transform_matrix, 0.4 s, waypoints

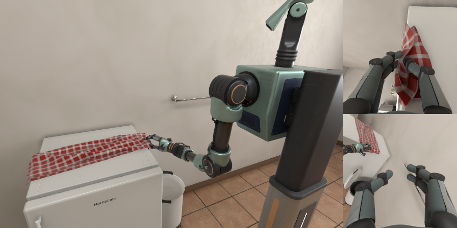R 500 -173 1137, 56 81 -17, 66 -31 69, 30, tips 0 -24 145, 12 23 147, -12 23 146. L 574 349 862, 78 63 9, 7 6 -100, 0, tips 0 8 146, 12 -1 147, -12 -3 148. Camera -395 687 1419, 83 -43 -35, -44 -90 4
right matrix: -0.507 0.655 0.560 0.500 0.497 -0.308 0.811 -0.173 0.704 0.689 -0.170 1.137; gripper: 0.030; thumb: 0.000 -0.024 0.145; index: 0.012 0.023 0.147; middle: -0.012 0.023 0.146
left matrix: 0.628 0.066 0.776 0.574 -0.778 0.060 0.625 0.349 -0.006 -0.996 0.089 0.862; gripper: 0.000; thumb: 0.000 0.008 0.146; index: 0.012 -0.001 0.147; middle: -0.012 -0.003 0.148

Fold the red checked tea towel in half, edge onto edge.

right matrix: -0.507 0.655 0.560 0.500 0.498 -0.308 0.811 -0.173 0.704 0.690 -0.170 1.137; thumb: 0.000 -0.024 0.146; index: 0.012 0.024 0.146
left matrix: 0.628 0.065 0.775 0.577 -0.778 0.060 0.625 0.346 -0.006 -0.996 0.089 0.864; thumb: 0.000 -0.026 0.123; index: 0.012 0.025 0.130; middle: -0.012 0.025 0.130
